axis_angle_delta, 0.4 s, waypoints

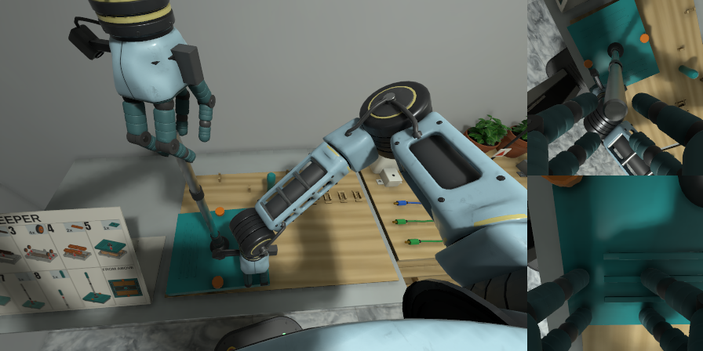R 294 -42 79, 0 0 -100, 99 -17 0, 40, tips 19 -28 131, 19 28 131, -19 28 131, -19 -28 131. L 370 27 478, 0 0 -100, 83 -56 0, 26, tips 19 21 131, 19 -21 132, -19 -20 131, -19 20 131. Base. Camera 126 -19 686, 59 -16 -79, -26 -97 0

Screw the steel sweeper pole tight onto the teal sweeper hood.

right position: -0.1 -0.1 -0.1; rotation: 0.38 -0.86 -0.33 0.2; gripper: 4.0; thumb: 0.0 0.0 0.0; index: 0.0 0.0 0.0; middle: 0.0 0.0 0.0; ring: 0.0 -0.6 0.1
left position: 1.8 -0.1 0.0; rotation: 0.00 0.00 1.00 58.2; gripper: 2.6; thumb: 0.0 0.1 0.0; index: 0.0 0.0 0.0; middle: 0.0 0.1 0.0; ring: 0.0 -0.1 0.0
base: 0.0 0.0 0.0
